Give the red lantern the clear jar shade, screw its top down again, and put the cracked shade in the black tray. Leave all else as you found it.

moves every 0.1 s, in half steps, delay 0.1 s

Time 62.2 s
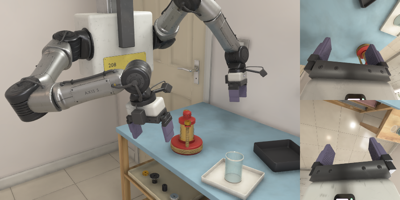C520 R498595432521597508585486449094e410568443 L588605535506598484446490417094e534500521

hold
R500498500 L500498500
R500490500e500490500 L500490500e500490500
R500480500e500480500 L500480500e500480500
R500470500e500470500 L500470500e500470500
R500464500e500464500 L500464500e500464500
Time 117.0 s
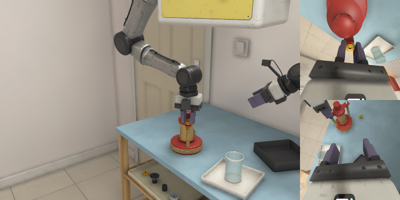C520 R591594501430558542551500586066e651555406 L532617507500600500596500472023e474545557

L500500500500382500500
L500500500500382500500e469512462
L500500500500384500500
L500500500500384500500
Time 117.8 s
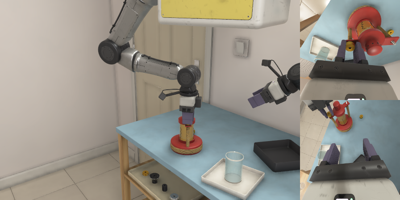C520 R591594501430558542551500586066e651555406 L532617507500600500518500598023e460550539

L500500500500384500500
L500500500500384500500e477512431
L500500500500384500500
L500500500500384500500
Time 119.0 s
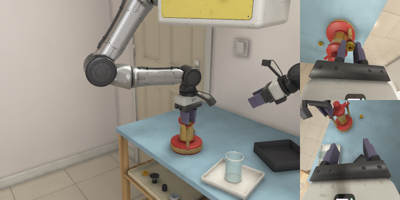C520 R591594501430558542551500586066e651555406 L532617507500600500427500432023e456557480

L500500500499384502500
L500500500499400502500e569492405
L500500500500432500500
L500500500500464500500
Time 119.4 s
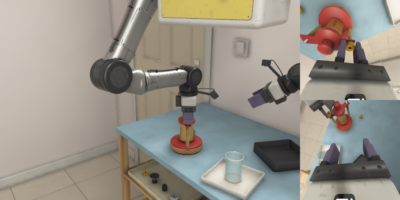C520 R591594501430558542551500586066e651555406 L532617507500600500498500400023e469556457

L500500500500486500500
hold
hold
L500500500500500500512
hold
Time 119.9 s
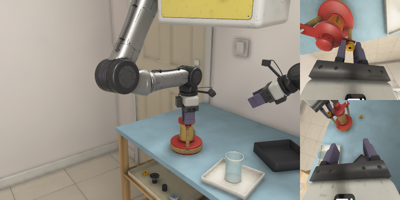C520 R591594502430558542551500586066e651555406 L532617507500600500514500401023e473555452

hold
hold
hold
hold
L500500500500526500500
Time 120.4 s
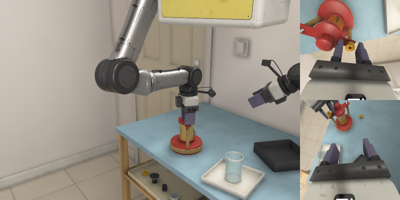C520 R591594502430558542551500586066e651555406 L532617507500600500515500401035e473555452

L500500500500570500500e445510568
L499500502500604500500
L499500502500616500500e424508622
L500500500500616500500
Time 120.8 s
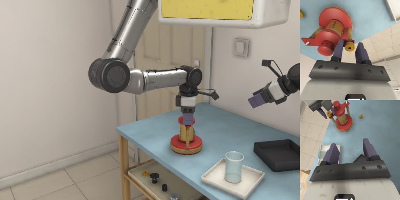C520 R591594501430558542551500586066e651555406 L532617507500600500473500404035e464557464

L500500500500616500500
L500500500498618499500e463496631
L500502500498618499500
L499502502498616499500
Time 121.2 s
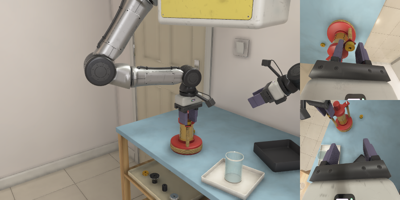C520 R591594501430558542551500586066e651555406 L532617506500600501410500456035e453557489

L500500500498616499500
L502500501500616500500e506488612
L500500500500616500500
L500500500500616500500
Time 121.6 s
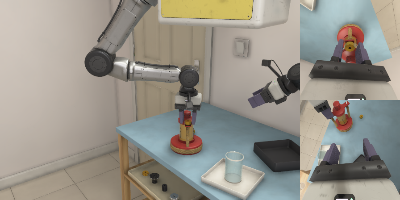C520 R591594501430558542551500586066e651555406 L532617507500600500407500537035e452555513

L501500498497616501500
L502500501500616500500
L502500501500616500500
L500498500500616500500
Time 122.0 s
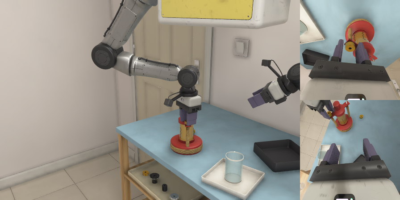C520 R591594502430558542551500586066e651555406 L532617507500600500465500594035e456552531

L500500500500616500500
L500500500500616500500
L500500500499616502500
L500500500499616502500
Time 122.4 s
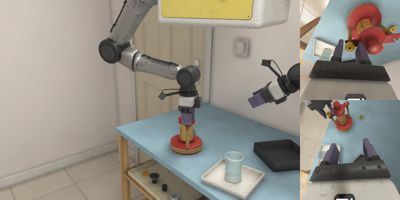C520 R591594502430558542551500586066e651555406 L532617507500600501546499589035e462549543

L500500500500616500500
L500500500498616499500e538484549
L500500500500616500500
L502500501500616500500
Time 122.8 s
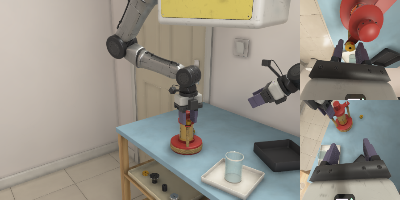C520 R591594501430558542551500586066e651555406 L532617506500600500597500526035e469546553

L501500498500616500500
L500500500500616500500
L499500502500616500500
L500498500499616502500
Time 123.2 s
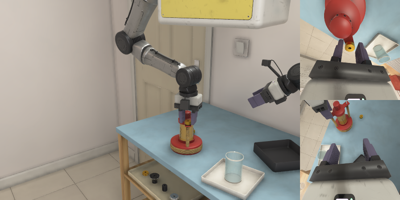C520 R591594502430558542551500586066e651555406 L532617507500600500584500446035e477544561

L500498500499616502500
L502500501500594500500
L500500500500552500500
L498500499500518500500
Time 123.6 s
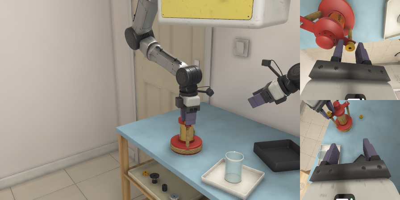C520 R591594502430558542551500586066e651555406 L532617507500600500522500402035e486541567

hold
hold
L502500501500500500492
hold
hold
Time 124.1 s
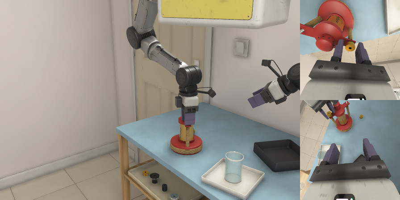C520 R591594501430558542551500586066e651555406 L532617507500600500514500401035e487540568

hold
hold
L500500500500500500492
hold
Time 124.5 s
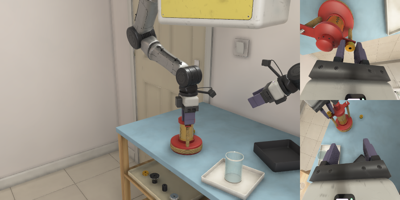C520 R591594501430558542551500586066e651555406 L532617507500600500514500401024e487540568

L500500500500500500492
hold
hold
L500500500500492500500
L500500500500454500500
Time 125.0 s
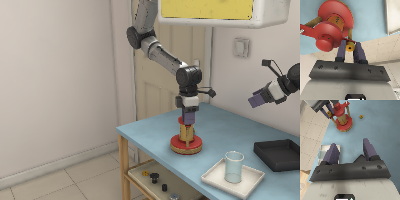C520 R591594502430558542551500586066e651555406 L532617507500600500514500401023e487540568

L500500500500410500500
L500500500500388500500
L500500500500384500500
L500500500500384500500
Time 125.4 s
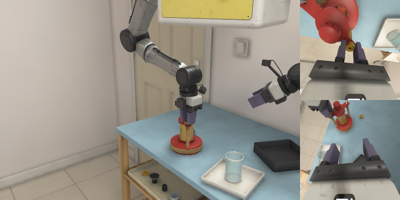C520 R591594501430558542551500586066e651555406 L532617507500600500569500428023e481542563

L500500500500384500500
L500500500500384500500
L500500500500382500500e466512465
L500500500500382500500
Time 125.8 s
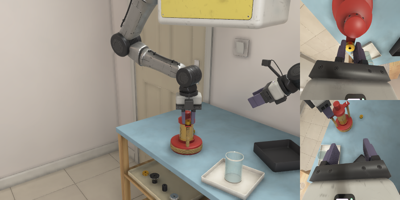C520 R591594501430558542551500586066e651555406 L532617507500600500600500503023e472545556

L500500500500384500500
L500500500500384500500
L500500500500384500500
L500500500500384500500
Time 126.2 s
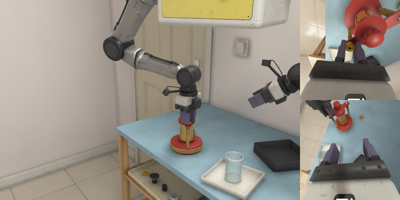C520 R591594501430558542551500586066e651555406 L532617507500600500565500576023e465548547

L500500500500384500500
L500500500500384500500
L500500500500384500500e473512442
L500500500500382500500
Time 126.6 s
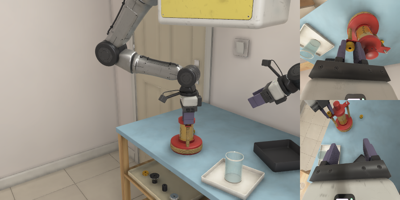C520 R591594501430558542551500586066e651555406 L532617507500600500488500599023e458551536

L500500500500384500500
L500500500500384500500
L500500500500384500500
L500500500500384500500e487512409
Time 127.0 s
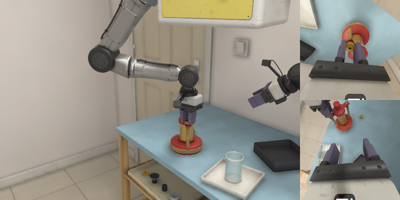C520 R591594501430558542551500586066e651555406 L532617507500600500418500557023e454554521

L500500500500384500500
L500500500500384500500
L500500500500384500500e509510387
L500500500500384500500
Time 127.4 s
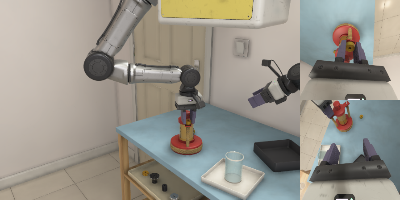C520 R591594501430558542551500586066e651555406 L532617507500600500402500478023e452556500

L500500500500384500500
L500500500500384500500e543500375
L500500500500384500500
L500500500500384500500e568494382
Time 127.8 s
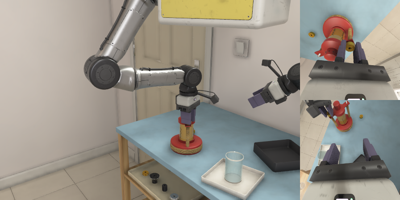C520 R591594501430558542551500586066e651555406 L532617507500600500451500413023e458557475

L500500500500390500500
L498500499500426500500
L500500500500468500500
L500500500500494500500
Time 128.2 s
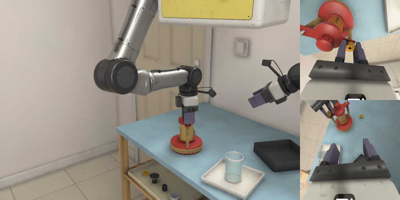C520 R591594501430558542551500586066e651555406 L532617507500600500513500401023e472555453

hold
hold
L500500500500500500512
hold
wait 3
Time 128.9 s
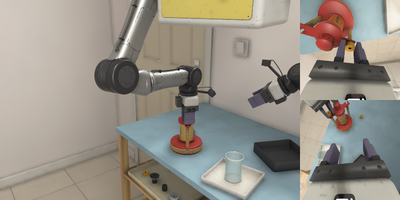C520 R591594501430558542551500586066e651555406 L532617507500600500514500401030e473555453

hold
L500500500500526500500e475504529
L500500500500570500500
L499500502500604500500e423510607
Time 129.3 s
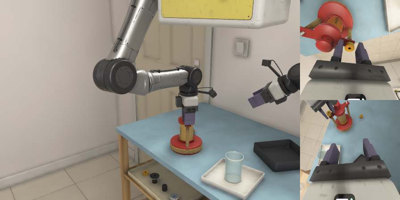C520 R591594501430558542551500586066e651555406 L532617506500600500502500400035e471556454

L499500502500614500500
L500502500500616500500e439502629
L500502500498618499500
L500500500498618499500
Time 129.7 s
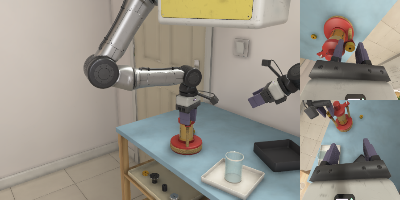C520 R591594501430558542551500586066e651555406 L532617507500600501429500430035e457557477

L500500500500616500500e478494626
L500500500500616500500
L499500502498616499500
L502500501498616499500
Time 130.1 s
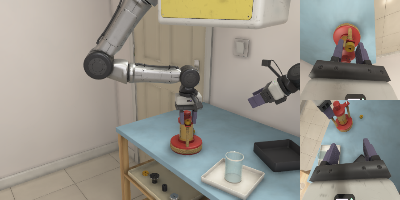C520 R591594502430558542551500586066e651555406 L532617507500600501400500506035e452556503

L501500498500616500500
L500500500500616500500
L500500500499616502500
L502500501499616502500e527486581
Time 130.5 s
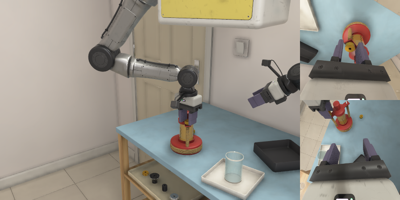C520 R591594501430558542551500586066e651555406 L532617507500600501438500578035e454553523

L500500500498616499500
L499500502498616499500
L500500500500616500500
L503500499500616500500
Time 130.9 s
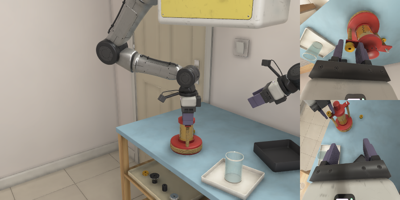C520 R591594502430558542551500586066e651555406 L532617507500600500516500599035e459550538

L500500500500616500500
L500500500500616500500
L500500500500616500500
L500500500500616500500
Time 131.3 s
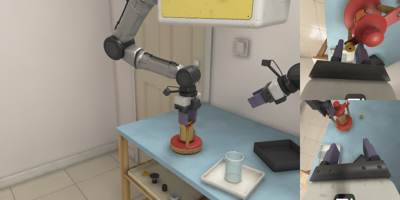C520 R591594502430558542551500586066e651555406 L532618507500600500584500555035e465547548

L500498500500616500500
L500498500499616502500
L500500500499616502500
L500500500500616500500e545486541
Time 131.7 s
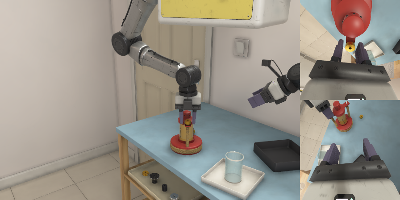C520 R591594501430558542551500586066e651555406 L532617507500600500597500475035e473545557

L500500500500618500500
L502500501500616500500
L502500501500616500500
L500500500500616500500
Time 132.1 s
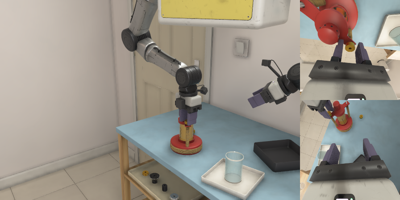C520 R591594502430558542551500586066e651555406 L532617507500600500547500412035e482542565

L500500500500616500500
L500500500499600502500
L500500500499570502500
L500500500500538500500
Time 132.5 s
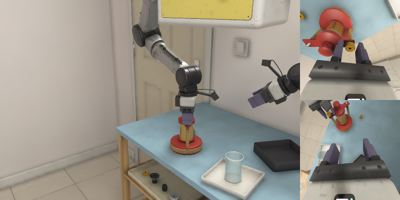C520 R591594502430558542551500586066e651555406 L532617507500600500473500404035e493539571

L498500499500514500500
hold
hold
L500500500500500500500
L500500500500500500492
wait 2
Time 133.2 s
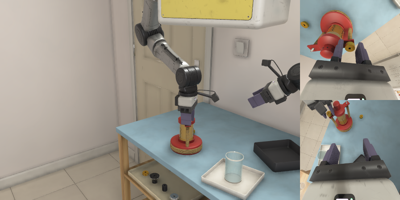C520 R591594501430558542551500586066e651555406 L532617507500600500463500407035e496538572

hold
hold
L500500500500500500492
hold
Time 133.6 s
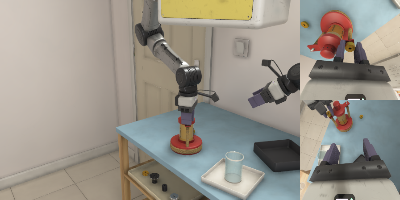C520 R591594501430558542551500586066e651555406 L532617507500600500463500407026e496538572

hold
L500500500500476500500
L500500500500432500492
L500500500500396500500
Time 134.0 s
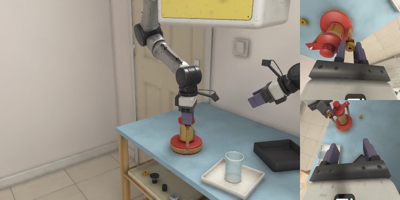C520 R591594502430558542551500586066e651555406 L532617507500600500474500403025e495538572

L500500500498384499500
L500500500498384499500
L500500500500384500500
L500500500500384500500
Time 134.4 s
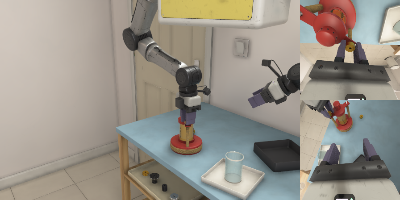C520 R591594501430558542551500586066e651555406 L532617507500600500553500415025e483541565

L500500500500384500500
L500500500500384500500
L500500500500382500500
L500500500500384500500
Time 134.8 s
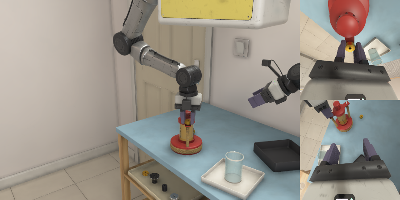C520 R591594501430558542551500586066e651555406 L532617507500600500598500482025e474545558

L499500502500384500500
L499500502500384500500
L499500502500382500500e471510461
L500500500500382500500
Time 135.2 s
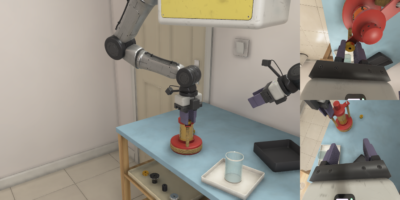C520 R591594501430558542551500586066e651555406 L532617507500600500580500561025e466547549

L500500500500384500500
L498500499500384500500
L498500499500384500500
L498500499500384500500
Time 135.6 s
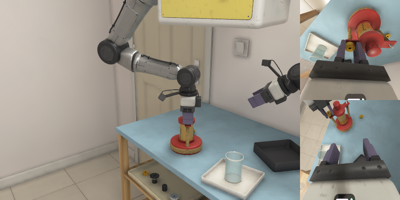C520 R591594501430558542551500586066e651555406 L532617507500600500508500600025e460550540

L500500500500384500500
L500500500500384500500
L500500500500384500500e479512427
L500500500500384500500
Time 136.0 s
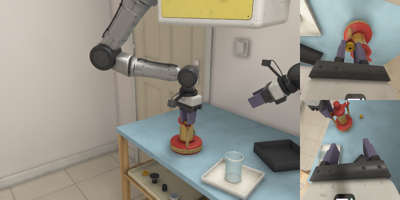C520 R591594501430558542551500586066e651555406 L532617507500600500432500573025e454553526

L500500500500384500500
L500500500500384500500
L500500500500382500500e499512392
L501500498500384500500
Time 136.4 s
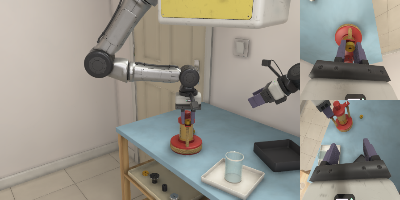C520 R591594501430558542551500586066e651555406 L532617507500600500400500499025e452555507

L501500498500384500500
L500500500500384500500e530504377
L502500501500384500500
L502498501500400500500e545500395
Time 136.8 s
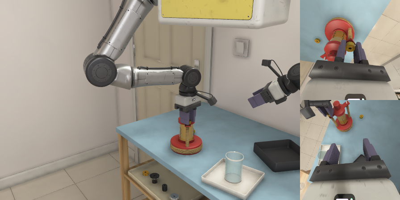C520 R591594501430558542551500586066e651555406 L532617507500600500434500425025e455557482

L501494498500430500500
L500488500502454501500
L500480500500462500500
L502474501500466500500
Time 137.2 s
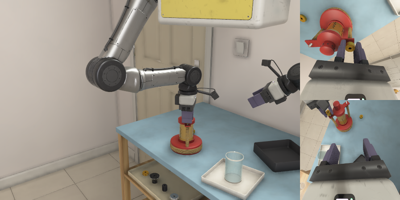C520 R591594502430558542551500586066e651555406 L531616507500600500477500403025e463556465

L502466501500472500500e516494472
L500470500500480500500e508496482
L500484500
hold
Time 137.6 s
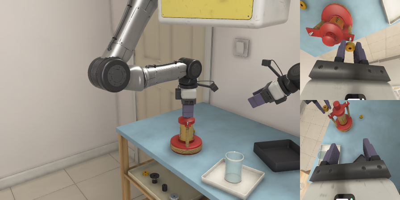C520 R591594502430558542551500586066e651555406 L532610507500600500495500400025e466555459

hold
hold
L506476506
L518456515
L545462535
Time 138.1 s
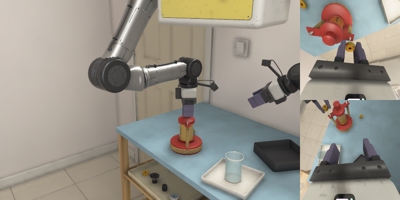C520 R591594501430558542551500586066e651555406 L532608507500600500495500400025e467556459

L569484551e572556550
L584496563e585560565
L584500565e589552567
L584508565e588544564
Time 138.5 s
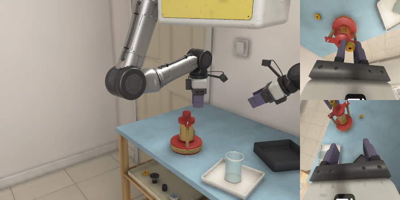C520 R591594502430558542551500586066e651555406 L544603516500600500495500400025e480565467

L580520561e583534560
L568542553e565524550
L553566542e546514537
L531588526e526508524
